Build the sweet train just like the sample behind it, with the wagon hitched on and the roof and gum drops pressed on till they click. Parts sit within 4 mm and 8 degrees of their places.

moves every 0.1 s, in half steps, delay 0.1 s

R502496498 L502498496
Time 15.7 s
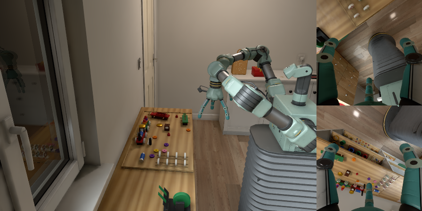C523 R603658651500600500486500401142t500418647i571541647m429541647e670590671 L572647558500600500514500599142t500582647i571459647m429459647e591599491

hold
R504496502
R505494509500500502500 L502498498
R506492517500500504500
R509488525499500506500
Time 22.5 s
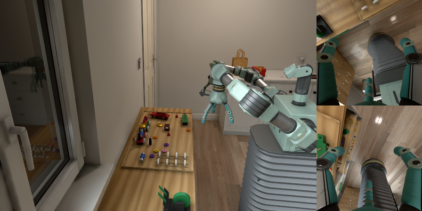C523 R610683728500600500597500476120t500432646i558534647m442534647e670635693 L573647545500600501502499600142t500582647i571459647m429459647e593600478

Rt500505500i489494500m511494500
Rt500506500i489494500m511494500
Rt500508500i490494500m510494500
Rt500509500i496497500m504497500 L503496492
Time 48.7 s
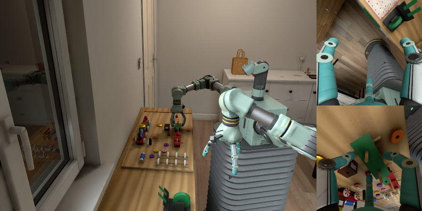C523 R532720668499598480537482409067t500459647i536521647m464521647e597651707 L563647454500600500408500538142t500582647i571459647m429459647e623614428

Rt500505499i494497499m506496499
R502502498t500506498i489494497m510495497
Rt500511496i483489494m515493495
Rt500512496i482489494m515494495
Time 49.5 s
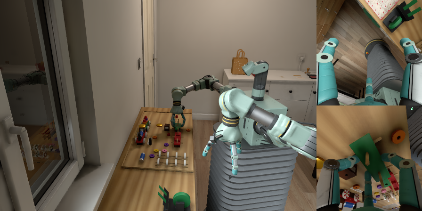C523 R532721668499598480537482409049t500469645i533520647m474511645e596651707 L563647454500600500408500538142t500582647i571459647m429459647e623614428

R509464505526498499500t500509498i481486493m512503498
R513470510536498498500
R511478507530498500500t500507498i481485493m511504498
R505488505t500505498i483486494m509505498
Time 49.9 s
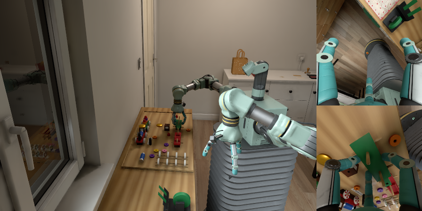C523 R534716670500600496538497408049t500470646i534520647m475512645e595650707 L563647454500600500408500538142t500582647i571459647m429459647e623614428

Rt500504499i484491496m506498498
Rt500503499i485493496m504499498
hold
R502496500500500498500i487492497m504501499
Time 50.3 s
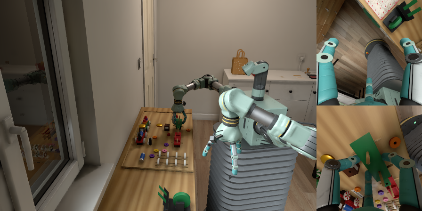C523 R534716670500600500538500408049t500469646i534520647m475511645e594649707 L563647454500600500408500538142t500582647i571459647m429459647e623614428

R500498502501502494500i486490496m506500498
R498500502499502490500t500506498i484489495m509499498
R498502502t500507498
R500504502i483489495m510500498
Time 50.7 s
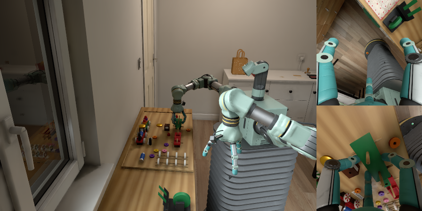C523 R534716670504600500538499407049t500469646i534520647m475511645e592649706 L563647454500600500408500538142t500582647i571459647m429459647e623614428

R502506500m509500498
R504508500t500505498i485490495m507501498
R504510500t500503499i487491496m505503499
R502514500t500502499i488492497m504504499
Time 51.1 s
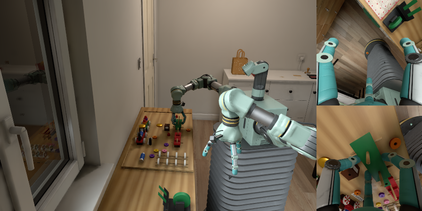C523 R534718671505600500538498407048t500470645i534520647m475511645e591648706 L563647454500600500408500538142t500582647i571459647m429459647e623614428

R502518500
R502520498t500504499i486491496m506503499
R502518500t500507498i483489495m509501498
R502514500t500508497i480488493m512499496
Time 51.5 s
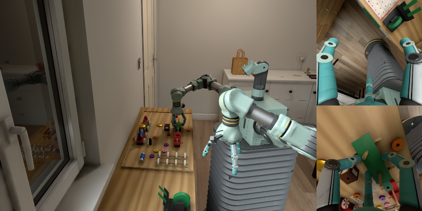C523 R534722670504600500538498407048t500471645i534520647m475512645e591649706 L563647454500600500408500538142t500582647i571459647m429459647e623614428

R502512500i480488494m510496496
R502508502t500505499i481488494m509497497
Ri481487494m509499498
Ri482487494m508502498
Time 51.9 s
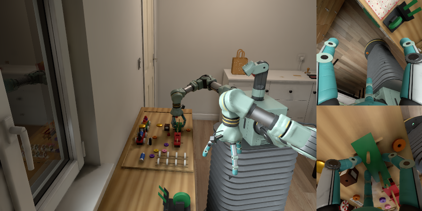C523 R533723670505600500538498407046t500472644i534521647m476509644e590649706 L563647454500600500408500538142t500582647i571459647m429459647e623614428

Rt500503500i484487495m507504499
Rt500501500i489491497m503502500
R502498500500502500500i496497499m501501500
Rt500500499i500501500m499500500
Rt500498500i501501500m498501500
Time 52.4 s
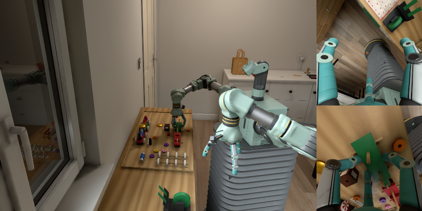C523 R533723670504600500537498407047t500472645i535521647m476509645e590649706 L563647454500600500408500538142t500582647i571459647m429459647e623614428

R502496500t500496500i502501500m497502500
R502494500t500495500i503501500m496503500
R502492500t500489501i507503499m490508501
Rt500490502i504502500m491509502
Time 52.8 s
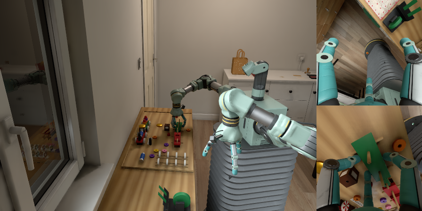C523 R534723671505600500537498407053t500468645i537523647m473511645e590649706 L563647454500600500408500538142t500582647i571459647m429459647e623614428

Rt500492502i500499500m493508502
Ri496497500m496505501
hold
Rt500499500
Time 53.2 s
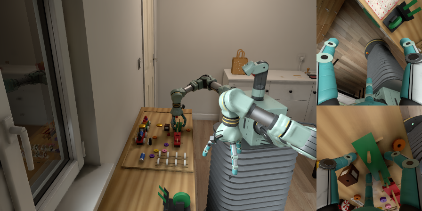C523 R534723671505600500537498407070t500458647i539523647m464520647e590649706 L563647454500600500408500538142t500582647i571459647m429459647e623614428

R502496500m499501500
R500496504499502506500
R497496508501504510500
R493496507501498510500
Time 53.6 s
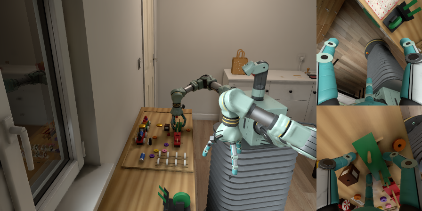C523 R533722671502600500536499407070t500457647i537522647m463521647e592650706 L563647454500600500408500538142t500582647i571459647m429459647e623614428

R492498503501492504500
R490498501500488502500
R490498499500486500500
hold
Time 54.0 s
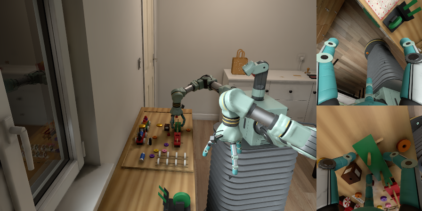C523 R531722672500600500540500408070t500457647i538522647m463521646e592649706 L563647454500600500408500538142t500582647i571459647m429459647e623614428

hold
R504494500i499499499
R506492499
hold
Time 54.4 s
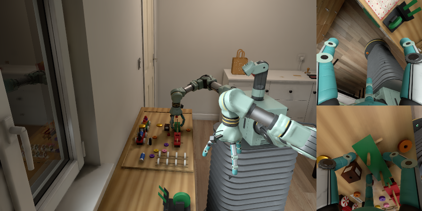C523 R531722672500600500543500410070t500457647i537521646m463521646e591649706 L563647454500600500408500538142t500582647i571459647m429459647e623614428

Ri501500500
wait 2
R504466500
R500434498500498500500
R489410478500492500500
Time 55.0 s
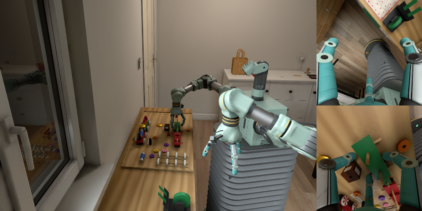C523 R531721672500600500543500410070t500457647i537521646m463521646e592649706 L563647454500600500408500538142t500582647i571459647m429459647e623614428

R471414454500484500500t500504500i497498500m504498500e450464480
R448446417500474500500t500505500i496498500
R429480390500464500500t500505500m504498500
R419506373500458500500t500501500i499500500m502499500
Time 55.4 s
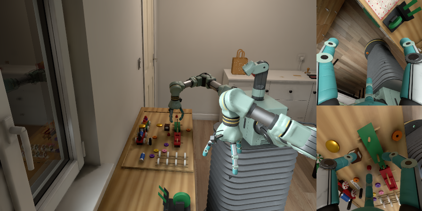C523 R527707665500600500551500414065t500460647i535520646m465520647e585644704 L563647454500600500408500538142t500582647i571459647m429459647e623614428

R416512367500456500500t500501500i498499500m502499500
R418512367500456500500t500502500
R418512367500458502500e380484394
R418512367498458502500t500501500e387492385
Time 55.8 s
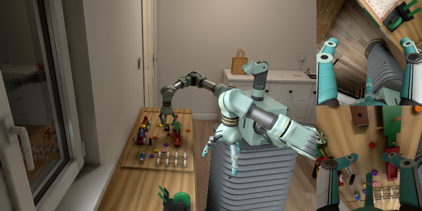C523 R511708641501600501572500430060t500462647i533519646m467519647e562638689 L563647454500600500408500538142t500582647i571459647m429459647e623614428

R418512367498456502500e398494378
R416512369498456502500
R417514371500456502500
R418512369500456502500
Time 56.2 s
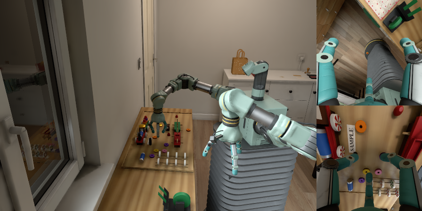C523 R496711617500600500588500452058t500464647i533519646m468518647e543637668 L563647454500600500408500538142t500582647i571459647m429459647e623614428

R421512373500458500500
R436522397500466502500
R456528430498476502500
R478524465
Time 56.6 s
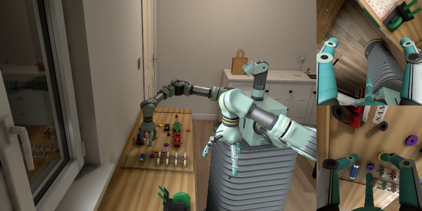C523 R481714594501600500597499476058t500464647i532519646m468518647e531640642 L563647454500600500408500538142t500582647i571459647m429459647e623614428

hold
R500500502500500502500
R501498504
hold
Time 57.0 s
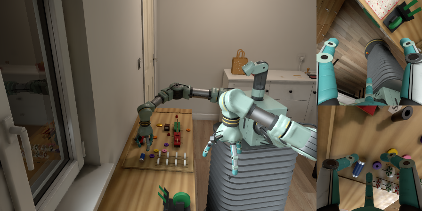C523 R478718590500600500598500482058t500464647i532519646m468518647e529643637 L563647454500600500408500538142t500582647i571459647m429459647e623614428

B500500501
B501500511
B503500525
B504499535
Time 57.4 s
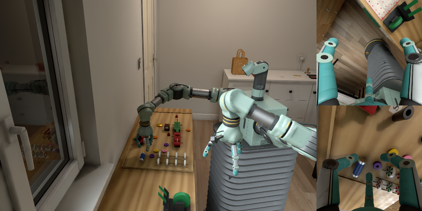C523 R478718588500600500598500482058t500464647i532519646m468518647e528643636 L564647453500600500407500537142t500582647i571459647m429459647e625614428

B503499531
B501500516
R503496504
hold
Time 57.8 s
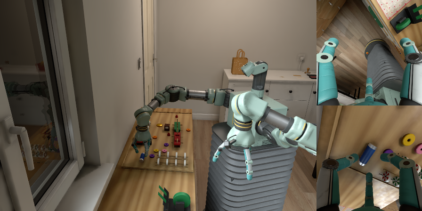C523 R476718575500600500600500490058t500464647i532519646m468518647e522643627 L572647447500600501404500530142t500582647i571459647m429459647e635614427

hold
hold
hold
hold
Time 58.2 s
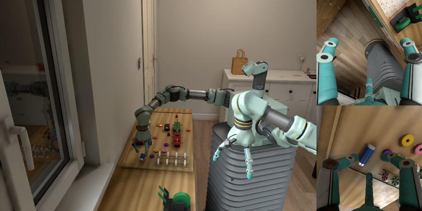C523 R476718576500600500600500490058t500464647i532519646m468518647e522642627 L572647448500600500405500530142t500582647i571459647m429459647e635614427

hold
hold
R500518504500502500500
R498540504
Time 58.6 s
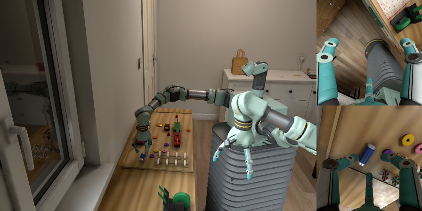C523 R476718575500600500600500490058t500464647i532519646m468518647e522642627 L572647447500600500405500530142t500582647i571459647m429459647e635614427

R500552504500502500500
R500546502t500505500i497498500m504498500
R502528502t500512500i490494500m510494500
R502514502t500512500m510494500
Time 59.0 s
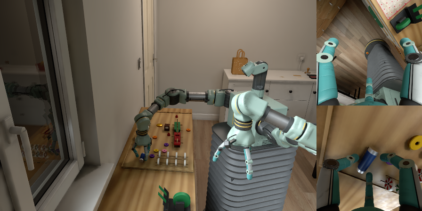C523 R475726575500600500599500489054t500466647i531518646m470517647e522647626 L572647447500600500405500530142t500582647i571459647m429459647e635614427

Rt500512500i490494500m511494500
Rt500506500i491495500m505497500
Rt500500499i496497500m505497499
R503494504i495496499m505496499
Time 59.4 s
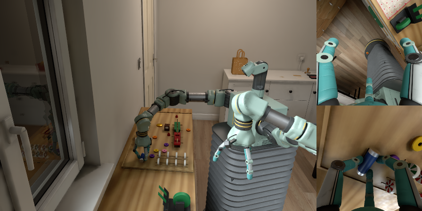C523 R475727575500600500599500489034t500475648i521513647m479513647e522649625 L572647447500600500405500530142t500582647i571459647m429459647e635614427

R507468507t500507498i496496498m505496498
R516440514t500513497i491494496m509494496
R549434540t500516494i487492493m513492493
R586448571t500515494m512491493
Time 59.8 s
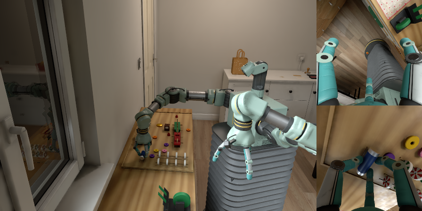C523 R477721577500600500599500489028t500476648i517512646m483513646e522646628 L572647447500600500405500530142t500582647i571459647m429459647e634614427

R611464594500498500500
R621470600
R625474600m506491496
R625474600500498498500
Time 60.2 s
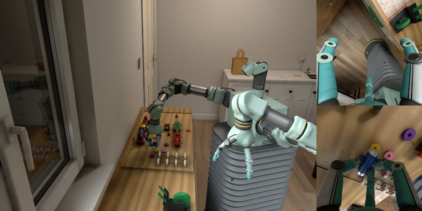C523 R496715593499600500599501490023t500477647i512512644m488512644e528638650 L572647448500600500405500530142t500582647i571459647m429459647e635614427

R623474600
R623474600500498498500
R623474600500498498500
R617480595
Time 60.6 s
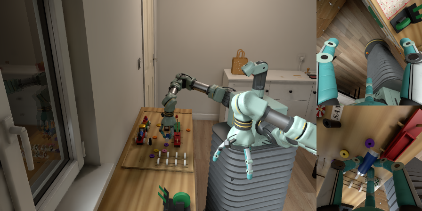C523 R517710610499600500600501491023t500477647i512512644m488512644e541636672 L572647448500600500405500530142t500582647i571459647m429459647e634614427

R590506572500498498500
R555532545
R524534519
hold
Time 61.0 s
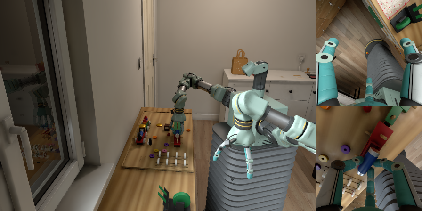C523 R532712622499600499600500492023t500477647i512512644m488512644e555640687 L573647448500600500405500530142t500582647i571459647m429459647e634614427

hold
hold
hold
hold
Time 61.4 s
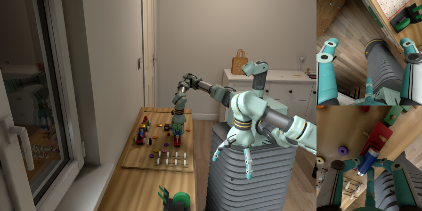C523 R532714622500600500600500492022t500477647i512512644m488512644e556641688 L572647448500600500405500530142t500582647i571459647m429459647e634614427

hold
R500508500e495496495
R500516500500498500500
R500520500
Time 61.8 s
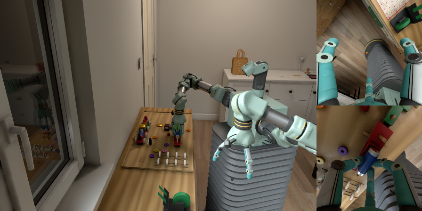C523 R532715622500600500600500492022t500477647i512512644m488512644e556641687 L572647448500600500405500530142t500582647i571459647m429459647e634614427

R502518500i494493496m506493496
R502512500t500507497i500496499m501496499
Rt500496499i511503502m489502502
Rt500487500i518507503m482507503
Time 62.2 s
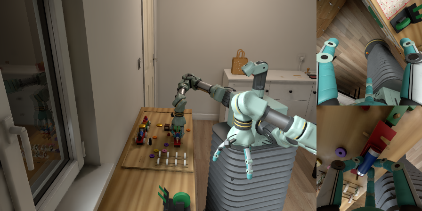C523 R532718622500600500600500493025t500476647i513513644m486513644e555641687 L572647448500600500405500530142t500582647i571459647m429459647e634614427

Rt500486499i519507502m481507502
Rt500490500i517506502m483506502
Rt500497500i511503501
Ri503500500m497500500
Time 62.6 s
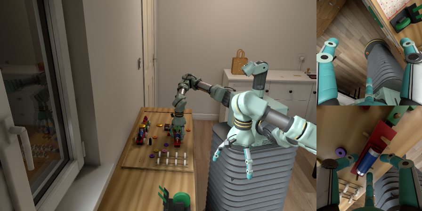C523 R532718622500600500600500493059t500463646i532519647m467519647e555642687 L572647448500600500405500530142t500582647i571459647m429459647e634614427

Ri498499500m502499500
hold
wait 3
R502470500
R501442504
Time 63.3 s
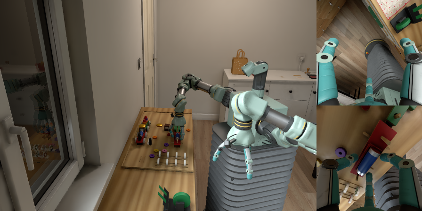C523 R532718622500600500600500493058t500463647i532519647m468518647e555642687 L572647448500600500405500530142t500582647i571459647m429459647e634614427

R495420522500496500500
R488424547500488500500t500499500i501500500m499501500
R474448581500480500500
R464476610500472500500
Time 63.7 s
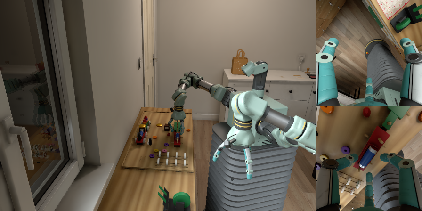C523 R531707626500600500600500496058t500463647i532519647m468518647e559638690 L572647448500600500405500530142t500582647i571459647m429459647e634614427

R458496630500468500500
R457504636502466500500
R457504636502464500500
R458506630502464500500
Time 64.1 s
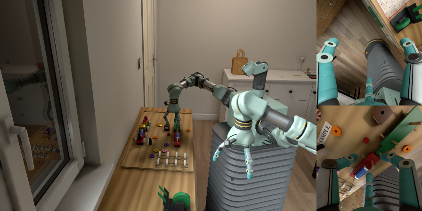C523 R524704647500600499599500514060t500462647i533518647m467519647e572643698 L572647448500600500405500530142t500582647i571459647m429459647e634614427

R461516616502468500500
R468532597502474502500
R482550560502484502500
R493558527
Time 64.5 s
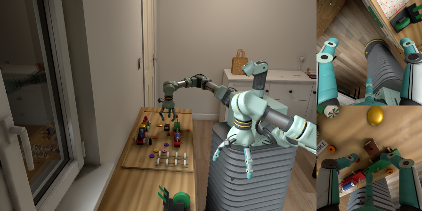C523 R516708668500600499594500533060t500462647i533518647m467519647e579647702 L572647448500600500405500530142t500582647i571459647m429459647e634614427

R501542506
hold
hold
hold
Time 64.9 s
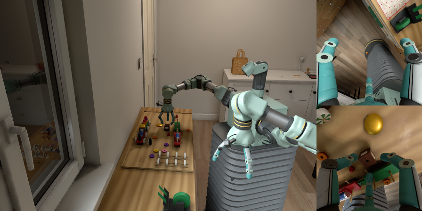C523 R515716672500600500593500536060t500462647i533518647m467519647e579648702 L572647448500600500405500530142t500582647i571459647m429459647e634614427

R502512498500498500500
R500528498500496498500
R500538498
R500534498t500504500i496498500m504498500
